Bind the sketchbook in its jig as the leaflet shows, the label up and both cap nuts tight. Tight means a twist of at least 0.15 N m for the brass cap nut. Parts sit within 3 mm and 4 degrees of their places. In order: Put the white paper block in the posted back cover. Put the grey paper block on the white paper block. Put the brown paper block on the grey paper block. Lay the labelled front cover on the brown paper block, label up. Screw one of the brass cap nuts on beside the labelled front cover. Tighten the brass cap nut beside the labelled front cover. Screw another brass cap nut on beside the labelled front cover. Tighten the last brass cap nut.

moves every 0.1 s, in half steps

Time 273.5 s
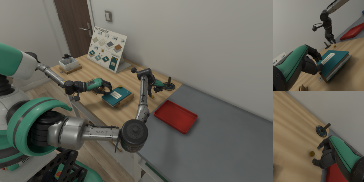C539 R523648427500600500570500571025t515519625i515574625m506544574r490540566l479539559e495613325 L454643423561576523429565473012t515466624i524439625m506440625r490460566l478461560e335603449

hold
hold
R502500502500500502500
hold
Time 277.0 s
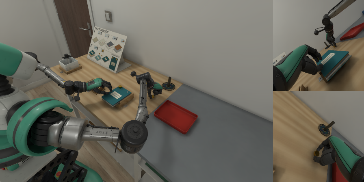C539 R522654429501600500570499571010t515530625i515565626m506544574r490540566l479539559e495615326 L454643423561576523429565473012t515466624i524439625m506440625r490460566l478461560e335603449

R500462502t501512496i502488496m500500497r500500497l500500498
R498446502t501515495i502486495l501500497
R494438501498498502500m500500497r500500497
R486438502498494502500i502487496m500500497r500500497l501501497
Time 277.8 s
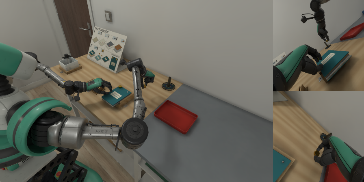C539 R506633428501600501557499582007t514531624i516564625m507544567r491540559l479540553e495611326 L454643423561576523429565473012t515466624i524439625m506440625r490460566l478461560e335603449

R405490501498474502500
R411500502498476502500m500500497r500501498l500501499e500496498
R431520502500484502500
R451534502500492502500
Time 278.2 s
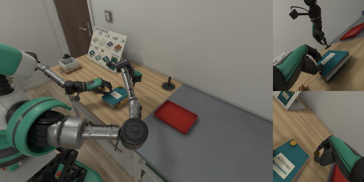C539 R488634428501600500545499589007t514531624i516564625m507544563r490541557l479541552e495611326 L454643423561576523429565473012t515466624i524439625m506440625r490460566l478461560e336603449

R470536500t503514496m500501499r499501499l500501499 Lt496524503
R484524502
R494514503
Rr500502499
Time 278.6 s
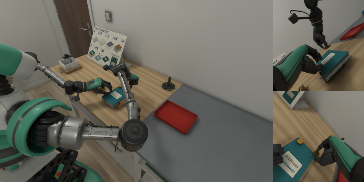C539 R485639428500600500544500590008t515531624i516564625m507545563r490542556l478541551e495612325 L454643423561576523429565473011t515466624i524439625m506440625r490460566l478461560e335603449

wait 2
R500502502
R496506502
R494508503
R494508503 Lt497525502
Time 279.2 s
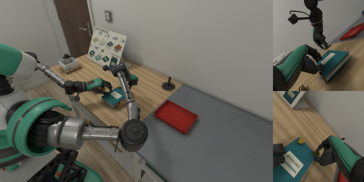C539 R484639428500600500544500590008t515531624i516564625m507545563r490543556l478542551e495612325 L454643423561576523429565473011t515466624i524439625m506440625r490460566l478461560e335603449

R494510503
R494510503
R496510504
R498512502
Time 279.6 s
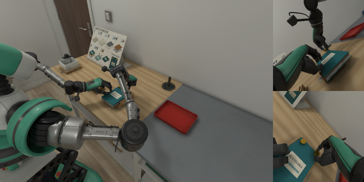C539 R482641428500600500544500590008t515531624i516564625m507545563r490543556l478542551e495613326 L454643423561576523429565473011t515466624i524439625m506440625r490460566l478461560e335603449

R500514502
R502514500
R504512500 Lt496525502
R504514502
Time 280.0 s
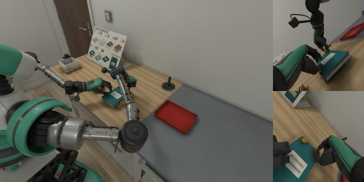C539 R482643428500600500544500590008t515531624i516563625m507545563r490543556l478542551e495613325 L454643423561576523429565473012t516466624i524439625m506440625r490460566l478461560e335603449

R502500502
hold
hold
hold
hold
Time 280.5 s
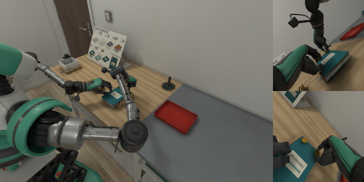C539 R482643428500600500544500590008t516531624i516564625m507545563r490543556l478542551e495614325 L454643423561576523429565473012t515466623i524439625m506440625r490460566l478461560e336603449

hold
R504504504
R505504507
R503504506
R500504504
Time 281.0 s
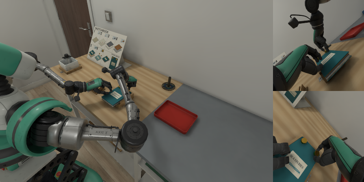C539 R482643428500600500544500590008t516530624i516562625m507545563r490543556l478542551e495614326 L454643423561576523429565473012t515466623i524439625m506440625r490460566l478461560e336603449

R498504502 L502520504
R498504500 Lt497525503
R500504498
R502502496
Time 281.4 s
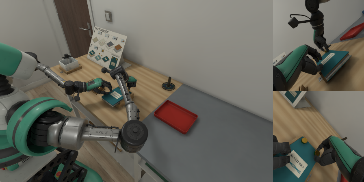C539 R482643428500600500545500590008t515532624i516564625m507545563r490543556l478542551e495614325 L454643423561576523429565473012t515466624i524439625m506440625r490460566l478461560e336603449

R504502498
R506504501
R508504503
R507504505 Lt496524503
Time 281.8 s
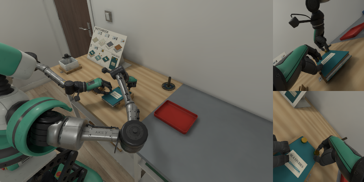C539 R482643428500600500544500590008t517532624i516564625m507545563r490543556l478542551e495613325 L454643423561576523429565473011t516466624i524439625m506440625r490460566l478461560e336603449

R505502507
R503502508
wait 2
Lt497525502
hold
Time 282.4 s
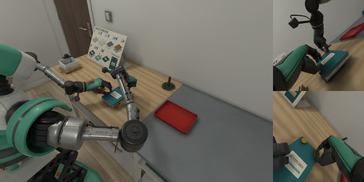C539 R482643428500600500544500590008t516530625i516562625m507545563r490543556l478542551e495614326 L454643423561576523429565474011t515465624i524439625m506440625r490460566l478461560e336603449

R504504504500506498500
R504504504500532498500
R504502504500558500500 Lt498525503
R504502504500572500500
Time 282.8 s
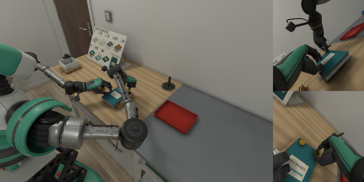C539 R482643428500600500562500578008t515530624i516562625m507545563r490543556l478542551e495615330 L454643423561576523429565474011t515466623i524439625m506440625r490460566l478461560e336603449

R504504504500576500500
R504504504500578500500e486512571
R502504504500572498500t504516495i500489497
R502504504500546498500
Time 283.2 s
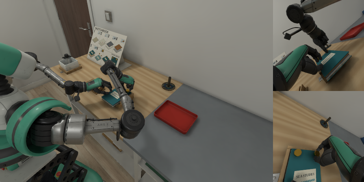C539 R482643428500600500594500535008t514530624i516562625m507545563r490543556l478542551e492618344 L454643423561576523429565473012t515466624i524439625m506440625r490460566l478461560e336603449

hold
R506502503500504500500
hold
Rt503512497i501491497
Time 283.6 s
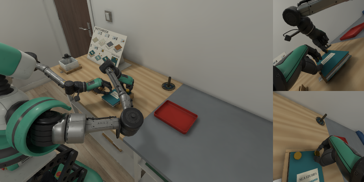C539 R482643428500600500596500527008t515530624i515562625m507545563r490543556l478542551e491619346 L454643423561576523429565473011t515466624i524439625m506440625r490460566l478461560e336603449

R504502504500498500500t501504499i501497499
R504502502500496500500t499500500i500501500 Lt497526502
R504502502500494500500t500499500i500502500
R502502504500494500500t500499500i500502500
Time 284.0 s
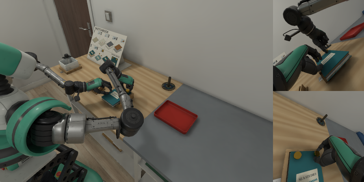C539 R482643428500600500595499530011t514528625i515564625m507545563r490543556l478542551e492618345 L454643423561576523429565473012t515466623i524439625m506440625r490460566l478461560e336603449

R494502517500494500500t501499500i500503500
R487502527500494500500t501498499
R476502515498494500500m500499502r500499501l500499501 Lt497525503
R470502497500492500500t500498500m500499506r500499502l501498503
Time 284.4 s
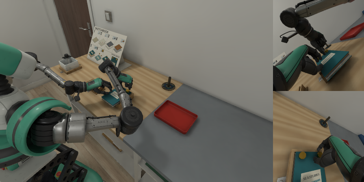C539 R479643431501600500594499534014t515526624i515567625m507545563r490543556l478541551e490619348 L454643423561576523429565473012t516466623i524439625m506440625r490460566l478461560e336603449

R490502481500492500500i500501500r500498506l501498505 Lt497524503
R515502472500494500500m500500506r500499504l500500504
R519502460498496502500m500500504l500500503
R517502456498496502500r500500502 Lt496523503
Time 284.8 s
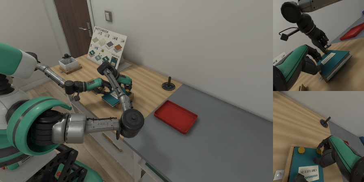C539 R479643427501600500592499539019t515525624i516575626m507544571r490541561l478540556e492619342 L454643424561576522429565473012t517466623i524439625m506440625r490460566l478461560e335603449

R538502486500494500500i499490499l500500501
R560500523500494500500i499492499r500500502l500500501e505488489 Lt496523503
R538502537498494502500t500501500i500498500m500500502r500500502l501500501
R500502536500494500500i500501500r500500502l501500501 Lt498523503
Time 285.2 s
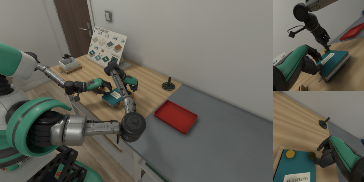C539 R487643427500600500590500543016t513524624i515566625m507544572r490541564l478539558e493617338 L454643423561576523429565474011t514465623i524439625m506440625r490460566l478461560e336603449

R485502541500494500500l500500501 Lt498523503
R485502543500494500500t507502500i500501500r500499501l500500501
R462502516502494500500t512507500
R444502481502494498500t512512499 L501520506t499523503
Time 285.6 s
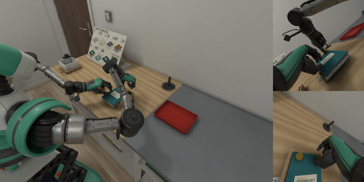C539 R482643433500600500588500548019t514522625i515568625m507544573r490540565l478539559e492618344 L454643423561576523429565474011t515465623i524439625m506440625r490460566l478461560e336603449

R470502466500494500500t504506499
R510500467500494500500t499500500m499500501r500500501
R522502464498494502500t497499501
R523502460498494502500i499493499
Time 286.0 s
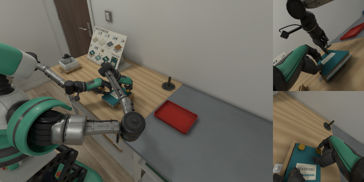C539 R479643426501600500585499552018t516526624i515575626m506544574r490540566l478539559e493618337 L454643424561576523429565473011t517465624i524439625m506440625r490460566l478461560e335603449

R539500493500494500500i500490499 Lt496523503
R557502531500494500500i500492499
R531502542498494500500i500499500
R494502536500494500500i500502500l500500501e497498528
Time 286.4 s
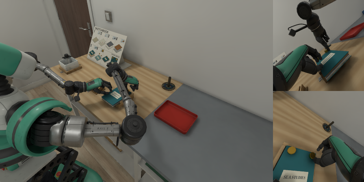C539 R487643428500600500583500556015t513525625i515566625m506544574r490540566l479539559e494617336 L454643423561576523429565473011t515465624i524439625m506440625r490460566l478461560e335603449

R481502538500494500500t502501499
R479502540500494500500 Lt498524503
R461502509502494500500t511506499
R449500474502494500500t512512499
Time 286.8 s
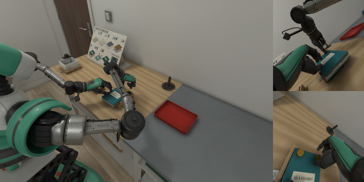C539 R481643432501600500580500560019t514522624i516568625m506544574r490540566l478539560e493618341 L454643423561576523429565474011t515465624i524439625m506440625r490460566l478461560e336603449

R476502461500494500500t504505500
R514502469500494500500t499501500
R526502467498494502500t497499501
R527502463498494502500i499493499 Lt496525502
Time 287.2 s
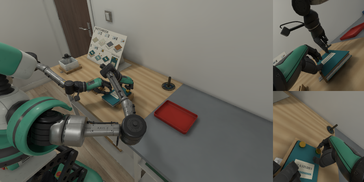C539 R480643426501600501577499564018t516527624i516575626m506544574r490540566l478539560e494616333 L454643424561576523429565473011t516465624i524439625m506440625r490460566l478461560e335603449

R540502499498494502500t499499500i499490499
R552500538500494500500i500491499
R525502547500494500500i500499500 Lt497525503
R490502535500494500500 L502520504
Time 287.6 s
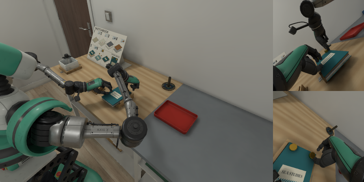C539 R487643428500600500575500567014t515525624i515565625m506544574r490540566l478539560e494616333 L454643423561576523429565474011t515466623i524439625m506440625r490460566l478461560e336603449

R476502533500494500500i500502500
R474502535500494500500t506502500
R459502505500494500500t510507500e499500508 Lt499524503
R454502466502494500500t510512499e505490470
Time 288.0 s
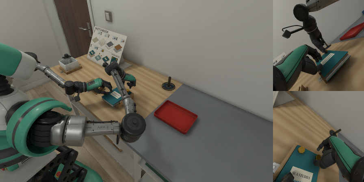C539 R482643433500600500571500570022t511518625i516567625m506544574r490540566l478539560e493617338 L454643423561576523429565474011t513466624i524439625m506440625r490460566l478461560e336603449

R483502458500494500500t503505500 Lt499525503
R520500470500494500500t499500500
R539502476498494500500
R544502471498494500500i499494499
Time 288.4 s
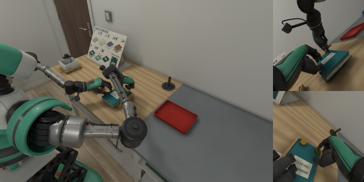C539 R481643426501600500567499574017t516526624i516573626m506544574r490540566l478539560e495615329 L454643424561576523429565473011t516465624i524439625m506440625r490460566l478461560e335603449

R529502479i499492499
Ri499497499
Ri499500500
Ri500501500 L502520504
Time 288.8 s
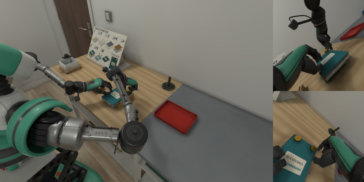C539 R484643423501600500566499575014t516526624i515567625m506544574r490540566l478539560e495614324 L454643423561576523429565474011t515465624i524439625m506440625r490460566l478461560e336603449

Lt498526502
hold
R510500515
R524500539500498502500
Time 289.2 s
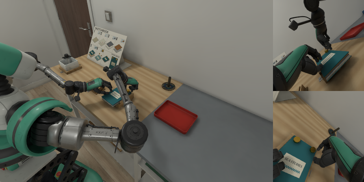C539 R486643425501600500566499575015t515526624i515568625m506544574r490540566l478539560e495614325 L454643423561576523429565473012t515466623i524439625m506440625r490460566l478461560e336603449

R517502546500494502500
R490504533500494500500 Lt498525503
R473502527500494500500
R470502535500494500500 Lt499524503
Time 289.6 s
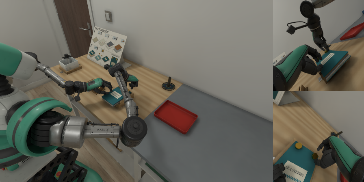C539 R484643431500600499562501578021t508520624i515568625m506544574r490540566l478539560e494616332 L454643423561576523429565474012t514466623i524439625m506440625r490460566l478461560e336603449

R466502518502496500500t508504500
R457502475502496500500t510510500
R472502450500496500500t505508499 Lt500523503
R506500462500494500500t500501500
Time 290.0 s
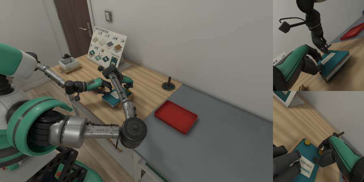C539 R477643427500600501559499581015t517527624i515571626m506544574r490540566l478539560e494616331 L454643424561576523429565473011t516466623i524439625m506440625r490460566l478461560e336603449

R529500475t498499500
R536502468498496500500 L502520502t498522503
R538502484498496500500i499491499 Lt498522504
R543502531500496502500i500489499e500500518 L502520500
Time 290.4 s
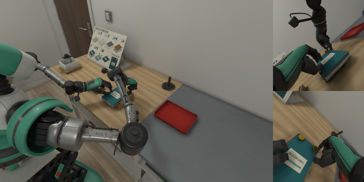C539 R484643424500600500556500583015t515526624i515569625m506544574r490540566l478539560e495614323 L454643423561576523429565473011t515465624i524439625m506440625r490460566l478461560e336603449

R530500556500496502500 Lt498521503
R495504540498494500500i500499500 Lt500522503
R473504525500494500500i500502500
R468502529502494500500
